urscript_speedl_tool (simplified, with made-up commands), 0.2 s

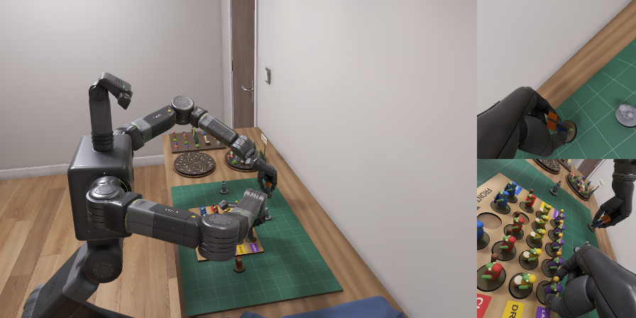R 34 831 1201, 1 100 1, 4 -1 100, 9, tips 15 28 124, 16 58 126, 6 44 69, -10 41 62, -21 40 56. L 111 794 1457, 0 100 1, -100 0 -9, 3, tips 15 -34 124, 15 -62 126, 7 -44 70, -10 -41 62, -22 -40 56. Base. Camera 875, 0 41 91, 100 1 0

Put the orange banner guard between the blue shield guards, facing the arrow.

right: speedl(in_tool([0.002, 0.001, -0.075, 0.00, 0.00, 0.00]), a=5)
right: rq_move(218)
right: set_thumb([-0.001, -0.027, 0.001])
right: set_index([-0.005, 0.031, 0.000])
right: set_middle([0.000, 0.000, 0.000])
right: set_ring([0.000, 0.000, 0.000])
right: set_little([0.000, 0.000, 0.000])
left: speedl(in_tool([0.061, 0.083, -0.156, 0.03, -0.07, 1.36]), a=5)
left: rq_move(255)
left: set_thumb([0.000, 0.000, 0.000])
left: set_index([0.000, 0.000, 0.000])
left: set_middle([0.000, 0.000, 0.000])
left: set_ring([0.000, 0.000, 0.000])
left: set_little([0.000, 0.000, 0.000])
set_base([0.000, 0.000, 0.00])
